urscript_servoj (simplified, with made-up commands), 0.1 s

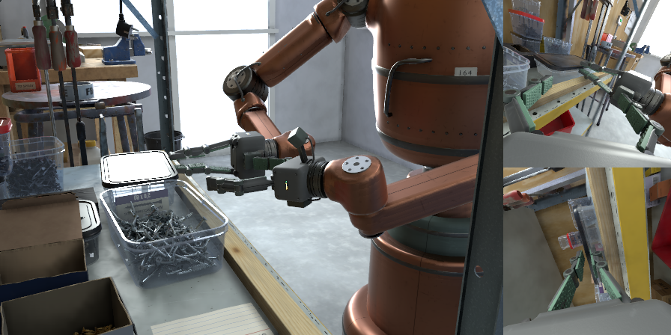R joints 30 52 -64 103 -43 -96 23, 632 -401 59, 79 -61 0, 0 0 -100, 16. L joints 59 12 -66 54 -23 40 -111, 625 -268 57, -1 -99 -11, -100 1 0, 138. Torso joints 274. Camera 1337 267 344, -79 -54 -30, -56 83 -1
right: servoj([0.5291, 0.9155, -1.1243, 1.7927, -0.7590, -1.6742, 0.4038])
right: rq_move(225)
left: servoj([1.0310, 0.2168, -1.1535, 0.9348, -0.4023, 0.6903, -1.9455])
left: rq_move(0)
set_torso([0.274])

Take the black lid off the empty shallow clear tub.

right: servoj([0.5291, 0.9152, -1.1242, 1.7910, -0.7586, -1.6730, 0.4047])
right: rq_move(255)
